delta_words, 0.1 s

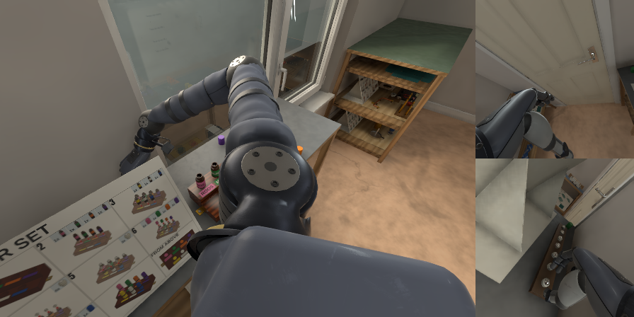R -315 557 412, 0 100 0, -69 0 -72, 39, tips 15 20 124, 24 74 125, 6 74 125, -10 41 66, -21 39 60. L -452 149 -305, 0 100 0, 97 0 -22, 96, tips 15 12 123, 21 -106 124, 4 -106 125, -13 -107 122, -28 -104 102. Base. Head -77 46. Camera 624, 0 72 69, 100 0 0

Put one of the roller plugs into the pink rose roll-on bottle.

R left 1 down 12 away 2 close 9t500505500i500496500m500495500r500500500l500500499 L right 0 E500500
